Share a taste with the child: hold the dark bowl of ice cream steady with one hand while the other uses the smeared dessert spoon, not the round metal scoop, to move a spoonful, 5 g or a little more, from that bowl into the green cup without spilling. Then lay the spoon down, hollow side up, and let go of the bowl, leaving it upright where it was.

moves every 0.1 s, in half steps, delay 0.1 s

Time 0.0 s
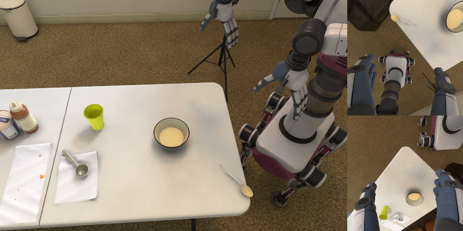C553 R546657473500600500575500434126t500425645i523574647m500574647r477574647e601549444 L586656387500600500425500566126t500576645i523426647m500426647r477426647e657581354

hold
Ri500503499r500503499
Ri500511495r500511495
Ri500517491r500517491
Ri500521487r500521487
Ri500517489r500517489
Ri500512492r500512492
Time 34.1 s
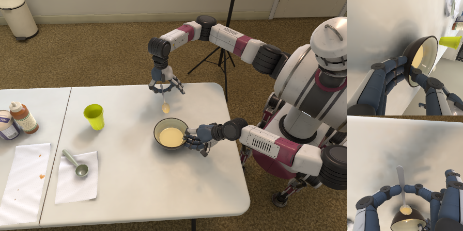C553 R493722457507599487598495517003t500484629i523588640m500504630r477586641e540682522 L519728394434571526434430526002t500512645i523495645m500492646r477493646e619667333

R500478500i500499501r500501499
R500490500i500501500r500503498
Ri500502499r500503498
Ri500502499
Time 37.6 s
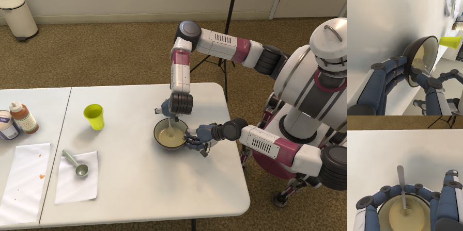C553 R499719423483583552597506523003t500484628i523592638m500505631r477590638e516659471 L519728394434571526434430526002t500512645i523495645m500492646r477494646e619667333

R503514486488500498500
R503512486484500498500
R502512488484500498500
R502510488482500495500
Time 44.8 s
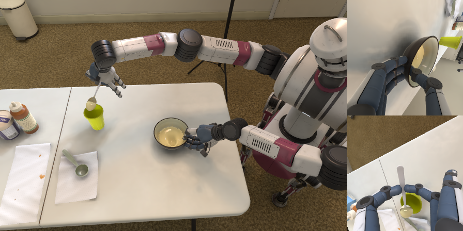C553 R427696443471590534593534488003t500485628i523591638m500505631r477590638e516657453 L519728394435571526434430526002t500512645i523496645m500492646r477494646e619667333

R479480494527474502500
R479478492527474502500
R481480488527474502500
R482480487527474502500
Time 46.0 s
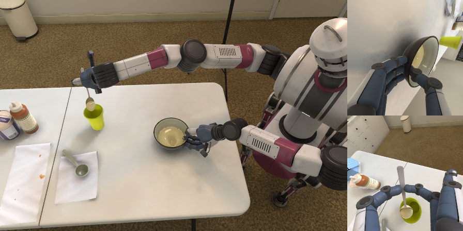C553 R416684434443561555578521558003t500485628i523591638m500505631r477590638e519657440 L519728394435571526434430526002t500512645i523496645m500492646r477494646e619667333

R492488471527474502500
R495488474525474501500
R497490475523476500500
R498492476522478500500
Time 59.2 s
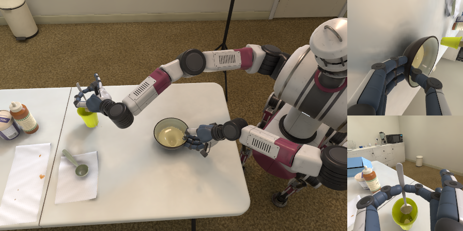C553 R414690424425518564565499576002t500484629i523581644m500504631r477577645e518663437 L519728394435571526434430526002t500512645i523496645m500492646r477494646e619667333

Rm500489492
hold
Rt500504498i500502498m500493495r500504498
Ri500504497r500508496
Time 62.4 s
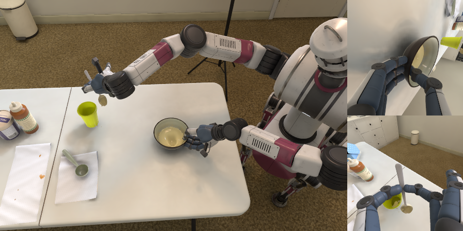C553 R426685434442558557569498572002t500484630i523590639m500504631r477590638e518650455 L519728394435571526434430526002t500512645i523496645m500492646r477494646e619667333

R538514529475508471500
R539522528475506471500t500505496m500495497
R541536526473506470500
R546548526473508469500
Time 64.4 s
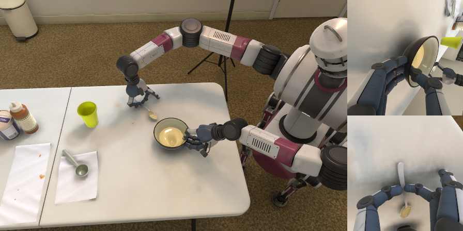C553 R467741452518598498576487563001t500486627i523579645m500505632r477579645e522672496 L519728394435571526434430526002t500512645i523496645m500492646r477494646e619667333

hold
hold
hold
R500508500t500503499m500491494r500499500
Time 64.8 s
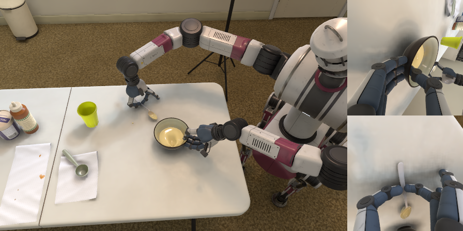C553 R467741452518598498576487563002t500486627i523579645m500505632r477579645e522672496 L519728394435571526434430526002t500512645i523496645m500492646r477494646e619667333

Rt500501500m500497499r500499500
Rt500499500i500499500m500501500r500501500
Rt500498500i500499500m500502500r500501500
Rt500496500m500504500
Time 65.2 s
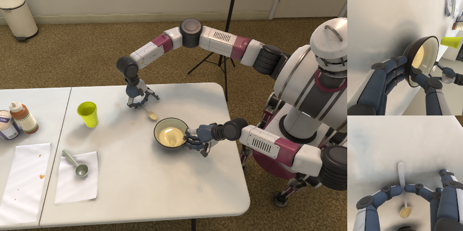C553 R466741452519598498576487563003t500485627i523580644m500506631r477579645e522672495 L519728394435571526434430526002t500512645i523496645m500492646r477494646e619667333

Rt500495501i500501500m500506501r500501499
Rt500487501i500506497m500517500r500512493
R501502503t500491501i500513493m500514499r500514492
Rt500496501i500522485m500509499r500516490
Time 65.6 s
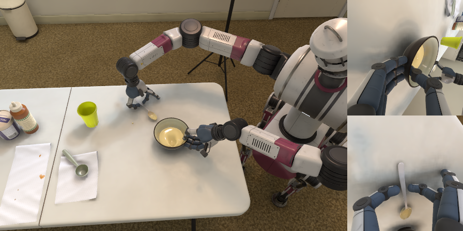C553 R467742452519598498576487564024t500477628i523586641m500519631r477588640e522672495 L519728394435571526434430526002t500512645i523496645m500492646r477494646e619667333

Rt500500502i500517487r500513491
Rr500510492
hold
Ri500504496
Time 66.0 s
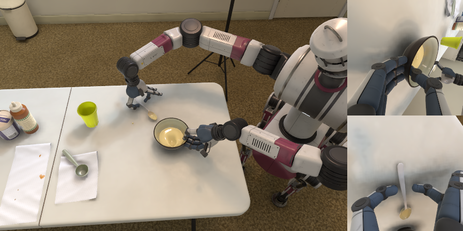C553 R466741452518598498576487564027t500476629i523600632m500521631r477600632e522672496 L519728394435571526434430526002t500512645i523496645m500492646r477494646e619667333

Rt500501501r500503497
hold
hold
Rr500503497
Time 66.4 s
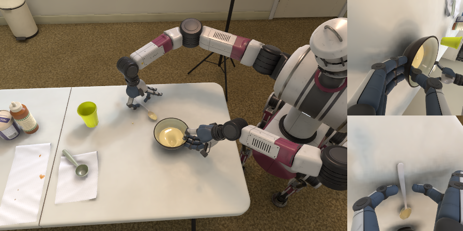C553 R466741452518598498576488564026t500477629i523600632m500521631r477599632e522672496 L519728394435571526434430526002t500512645i523496645m500492646r477494646e619667333

Rt500500501
Lt500488494i500504498m500510496
R500498500r500503498 Lt500495498i500502499m500504498r500502499
R500494500t500499501 Lt500501500i500499500m500499500r500499500
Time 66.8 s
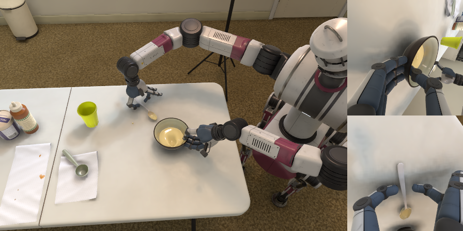C553 R466741452518598498576488564026t500477629i523600632m500521631r477599632e522672496 L519728394435571526434430526002t500512645i523496645m500492646r477494646e619667333

R500486500r500504496 Lt500502500i500498500m500498500r500498500
R502476501t500500499r500502498 Lt500502500i500497500m500497500r500496500
R506464500t500500499 Lt500503499i500495500m500496500r500495500
R508454501 Lt500510499i500487501m500489500r500487500
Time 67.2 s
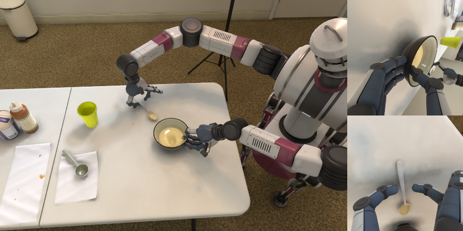C553 R467736452518598498576487564026t500477629i523600632m500521631r477602629e522671497 L519728394434571526434429526008t500515645i523493645m500489646r477491646e619667333

R513446501 Lt500518499i500481501m500482500r500482500
R519440501 Lt500524500i500475502m500480501r500479501
R523438500 L503498499t500518500i500479501m500481500r500480500
R523436502e510504514 L505494498i500486500m500487500
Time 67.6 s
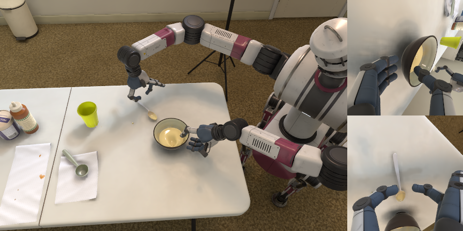C553 R471724452518598498576488564026t500477629i523600632m500521631r477602629e524670501 L519728394434571526434429526048t500535645i523469647m500469647r477470647e619667333

R521440501 L512486496i500493500
R518448503 L518480492
R515460499 L523472490
R511474500 L528468489i500499500
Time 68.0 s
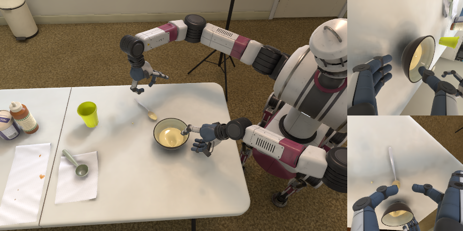C553 R475713452518598498576488564026t500477629i523600632m500521631r477602629e526670503 L523724393434571526434429526059t500539645i523463647m500462647r477462646e622664330

R504488500 L530464488
L530456488
L532448489
L533442487
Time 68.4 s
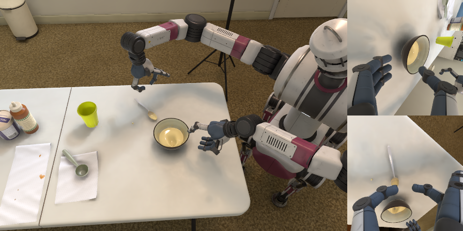C553 R475711452518598498576487564026t500477629i523600632m500521631r477602629e526670502 L529715390434571526434429526060t500540645i523462647m500462647r477462646e627657325

L530444488
L525452490
L519464494
L513476494
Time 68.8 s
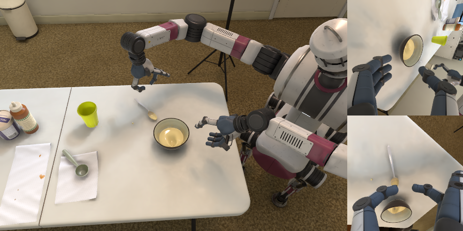C553 R475712452518598498576487564026t500477629i523600632m500521631r477602629e525670502 L535705388434571526434429526060t500540645i523462647m500462647r477462646e633651322

L505488498
L501496498
hold
L500500500
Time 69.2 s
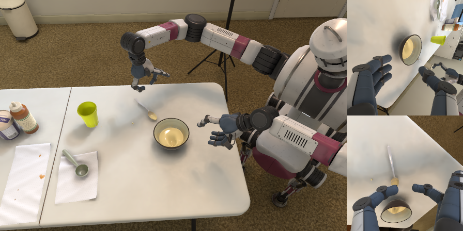C553 R475712452518598498576487564026t500477629i523600632m500521631r477602629e526670502 L536703387434571526434429526060t500540645i523462647m500462647r477462646e634650321

hold
hold
hold
hold
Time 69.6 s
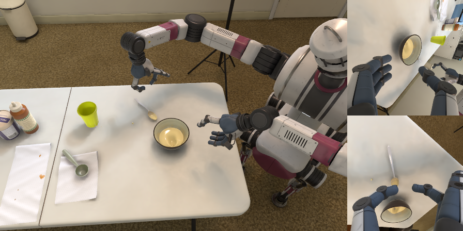C553 R475712452518598498576487564026t500477629i523600632m500521631r477602629e526670502 L536703388434571526434429526060t500540645i523462647m500462647r477462646e634650321

hold
hold
hold
hold
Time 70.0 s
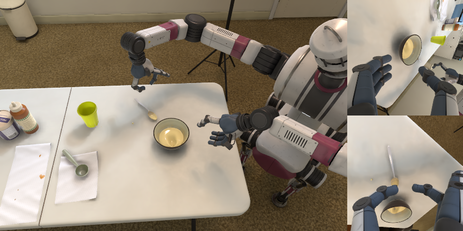C553 R475712452518598498576487564026t500477629i523600632m500521631r477602629e526670502 L536703388434571526434429526060t500540645i523462647m500462647r477462646e634650321

hold
hold
hold
hold
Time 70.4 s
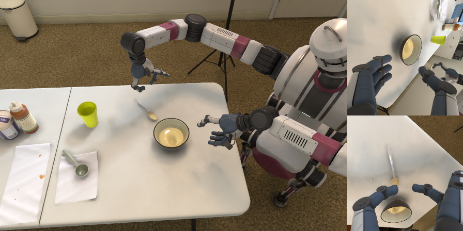C553 R475712452518598498576487564026t500477629i523600632m500521631r477602629e526670502 L536703388434571526434429526060t500540645i523462647m500462647r477462646e634650321

hold
hold
hold
hold
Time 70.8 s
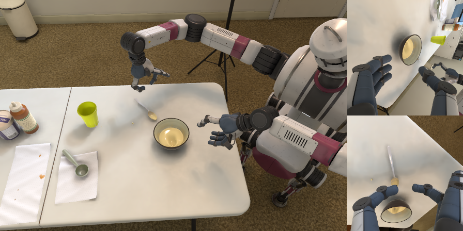C553 R475712452518598498576487564026t500477629i523600632m500521631r477602629e526670502 L536703388434571526434429526060t500540645i523462647m500462647r477462646e634650321

done
